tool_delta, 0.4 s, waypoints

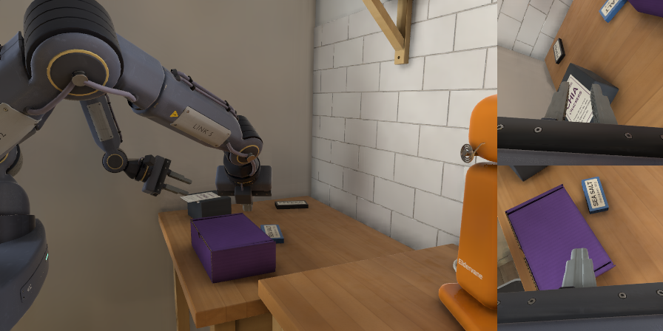R -5 242 798, 6 74 67, 100 0 -9, 0. L -198 275 1111, 84 45 30, -23 80 -55, 28. Base. Camera 403, 0 19 98, 100 1 0

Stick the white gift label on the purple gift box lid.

L462489463508481543503 B500500500
